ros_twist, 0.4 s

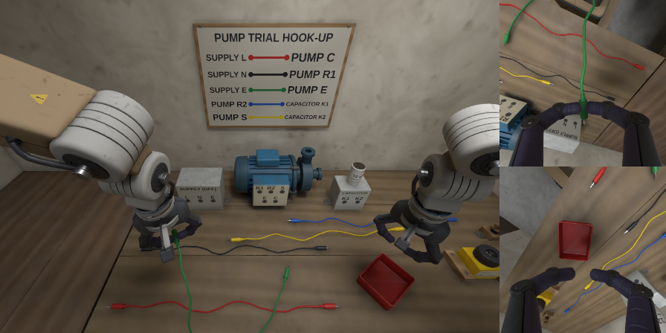R 369 -332 932, 9 -11 -99, 78 62 0, 20, tips 0 -18 130, 0 18 130. L 369 155 965, 19 3 -98, -41 91 -6, 5, tips 0 12 130, 0 -10 130. Base. Head 0 40. Camera 103 -1 1392, 76 0 -65, 0 -100 0

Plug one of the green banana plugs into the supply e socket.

right_twist: {linear: {x: 0.000, y: 0.001, z: 0.000}, angular: {x: 0.00, y: 0.00, z: 0.00}}
right_gripper: {position: 0.020}
right_thumb: {thumb_x: 0.000, thumb_y: 0.000, thumb_z: 0.000}
right_index: {index_x: 0.000, index_y: 0.000, index_z: 0.000}
left_twist: {linear: {x: -0.018, y: 0.092, z: -0.073}, angular: {x: 0.06, y: 0.13, z: 0.18}}
left_gripper: {position: 0.000}
left_thumb: {thumb_x: 0.000, thumb_y: 0.000, thumb_z: 0.000}
left_index: {index_x: 0.000, index_y: 0.000, index_z: 0.000}
cmd_vel: {linear: {x: 0.000, y: 0.000}, angular: {z: 0.000}}
head: {pan: 0.00, tilt: 0.00}
